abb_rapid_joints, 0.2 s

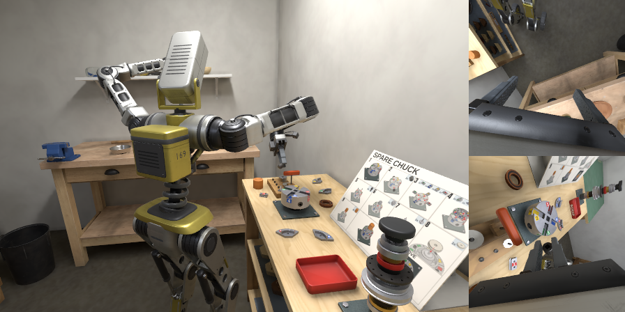R joints 107 36 -123 91 115 -115 -73, 359 -287 169, -61 -44 -66, -58 -33 75, 19. L joints -3 131 30 101 136 -101 29, 331 316 411, 0 0 -100, 0 100 0, 110. Torso joints 434. Base. Camera -630 -613 509, 83 48 -28, 50 -87 -3
T_ROB_R: MoveAbsJ [107.4,35.8,-123.4,91.4,115.0,-115.0,-73.1], vmax, fine, tool0;
T_ROB_R: g_MoveTo 19.2;
T_ROB_L: MoveAbsJ [-3.5,131.3,30.3,101.4,136.4,-100.9,29.0], vmax, fine, tool0;
T_ROB_L: g_MoveTo 110.0;
Set_torso [434.5];
Set_base [0.0,0.0,0.0];

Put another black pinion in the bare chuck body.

T_ROB_R: MoveAbsJ [109.8,30.0,-127.4,99.3,110.2,-115.0,-87.6], vmax, fine, tool0;
T_ROB_R: g_MoveTo 0.0;
T_ROB_L: MoveAbsJ [-3.4,131.3,30.3,101.4,136.4,-100.9,29.0], vmax, fine, tool0;
